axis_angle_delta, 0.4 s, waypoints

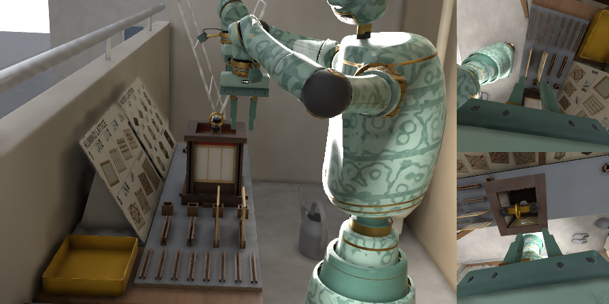R 446 -71 1108, 0 1 -100, 14 -99 -1, 38. L 401 271 1080, 1 -1 -100, 100 4 1, 30. Base. Camera 397 1537 1415, 3 -95 -31, -100 -4 4

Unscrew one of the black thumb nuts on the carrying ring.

right position: 1.0 0.0 -0.8; rotation: 0.00 0.00 -1.00 43.4
left position: 0.0 0.0 0.0
